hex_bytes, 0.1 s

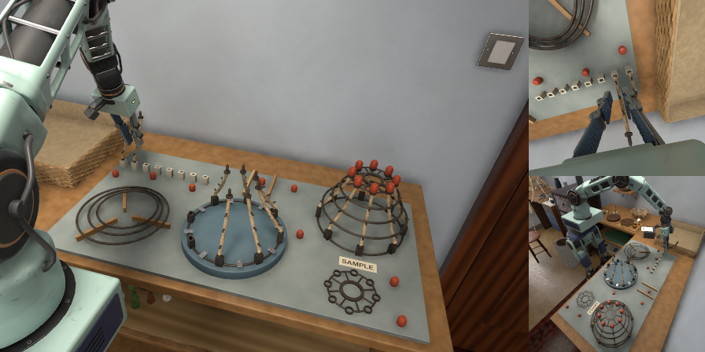R -341 569 958, 8 95 30, -97 0 26, 23. Base. Camera 686, 5 57 82, 100 -8 0

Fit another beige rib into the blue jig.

8028048807F67F77F8D4C800800800
